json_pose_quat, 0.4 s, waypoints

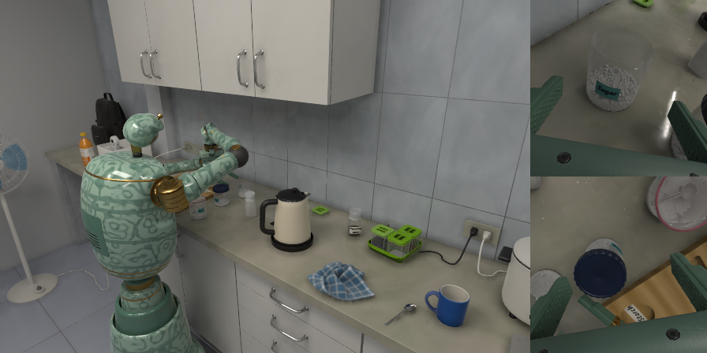R 468 10 194, -1 0 -100, -91 42 1, 100. L 641 82 81, 32 -87 -38, -94 -35 0, 106. Base. Camera -542 -1291 818, 68 64 -37, 68 -74 -3
{"right": {"position": [0.468, 0.010, 0.194], "rotation": [0.004, 0.537, -0.844, -0.002], "gripper": 0.100}, "left": {"position": [0.641, 0.082, 0.081], "rotation": [0.317, 0.682, -0.475, 0.457], "gripper": 0.106}, "base": [0.000, 0.000, 0.000]}

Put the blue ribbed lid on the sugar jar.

{"right": {"rotation": [0.003, 0.539, -0.843, -0.002]}, "left": {"position": [0.646, 0.069, 0.067]}}
